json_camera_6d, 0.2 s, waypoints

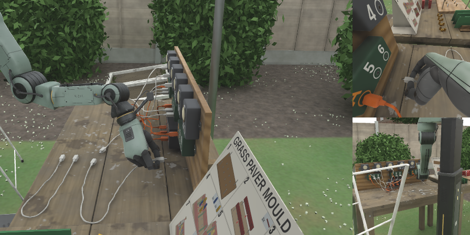R -60 147 1078, 53 65 55, -3 66 -75, 2, tips 23 41 129, 25 69 131, 8 55 75, -13 52 67. Base. Camera 613, 3 -92 -38
{"arm": {"position": [-0.060, 0.147, 1.078], "rotation": [0.849, -0.379, -0.367, -0.029, 0.661, -0.750], "gripper": 0.002, "thumb": [0.023, 0.041, 0.129], "index": [0.025, 0.069, 0.131], "middle": [0.008, 0.055, 0.075], "ring": [-0.013, 0.052, 0.067]}, "base": [0.000, 0.000, 0.000]}

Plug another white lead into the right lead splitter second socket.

{"arm": {"position": [-0.060, 0.126, 1.071], "rotation": [0.832, -0.307, -0.462, -0.070, 0.768, -0.637], "gripper": 0.000, "thumb": [0.026, 0.065, 0.114], "index": [0.030, 0.044, 0.114], "middle": [0.008, 0.055, 0.075], "ring": [-0.013, 0.052, 0.067]}, "base": [0.000, 0.000, 0.000]}
